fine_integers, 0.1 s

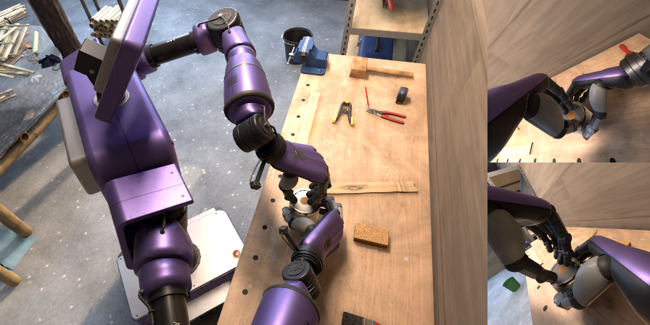R 494 -368 79, 12 86 -50, 99 -13 0, 96, tips 27 19 218, 37 139 220, 7 143 219, -22 142 212, -48 156 191. L 479 -372 147, -1 0 -100, -90 44 1, 30, tips 27 -53 217, 37 -109 219, 7 -110 219, -22 -122 213, -48 -126 191. Camera 98 -839 1086, 23 58 -78, 89 -46 -8
49370,-36826,7939,-17083,-14936,-9846,9608,2671,1887,21786,3683,13903,21966,717,14328,21925,-2193,14173,21246,-4830,15574,19127,47930,-37232,14667,16595,-26598,-75,3033,2677,-5295,21742,3684,-10901,21875,696,-10994,21864,-2159,-12241,21275,-4789,-12632,19062

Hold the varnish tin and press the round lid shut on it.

49365,-36885,8090,-17059,-14935,-9879,8127,2857,4897,21478,3613,12248,21820,796,13495,21797,-2150,13773,21215,-4833,15628,19067,47798,-37095,12979,16572,-26613,-216,3216,2677,-5395,21842,3584,-11101,21975,696,-11094,22064,-2162,-12193,21279,-4791,-12647,19064
